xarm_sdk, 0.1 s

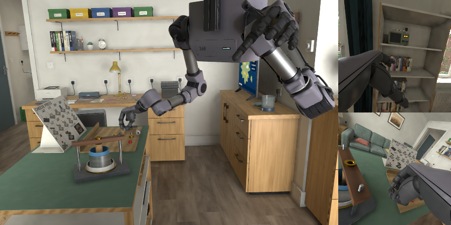R 259 -426 187, 20 -20 -96, 16 -96 23, 12, tips 15 34 123, 22 61 125, 5 61 125, -12 42 57, -28 39 51. L 566 430 598, 79 -15 -59, -46 -78 -42, 96, tips 15 12 123, 26 -105 124, 5 -106 125, -16 -106 122, -40 -102 103. Base. Camera 1095 722 607, -69 -68 -24, -70 71 -2
right.set_servo_cartesian([258.9, -426.2, 187.2, 166.3, -9.4, 12.0])
right.set_gripper_position(111)
right.move_thumb(14.6, 33.8, 123.3)
right.move_index(21.7, 61.4, 124.9)
right.move_middle(5.0, 61.1, 124.9)
right.move_ring(-11.7, 42.2, 56.5)
right.move_little(-27.5, 39.2, 50.9)
left.set_servo_cartesian([565.7, 429.5, 597.8, -144.4, -43.6, -56.7])
left.set_gripper_position(850)
left.move_thumb(15.0, 12.0, 123.1)
left.move_index(25.9, -105.4, 124.4)
left.move_middle(5.0, -106.2, 125.3)
left.move_ring(-16.1, -106.4, 121.7)
left.move_little(-39.7, -102.0, 103.2)
base.move(0.0, 0.0, 0.0)

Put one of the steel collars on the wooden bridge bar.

right.set_servo_cartesian([290.9, -397.0, 217.7, 172.1, -6.3, 13.8])
right.set_gripper_position(5)
right.move_thumb(19.1, 64.1, 108.4)
right.move_index(20.7, 43.6, 118.0)
right.move_middle(5.0, 44.9, 116.7)
right.move_ring(-11.5, 41.4, 57.1)
right.move_little(-27.3, 39.3, 50.8)
left.set_servo_cartesian([565.9, 429.6, 598.1, -144.4, -43.6, -56.7])
base.move(0.1, 0.0, 0.0)
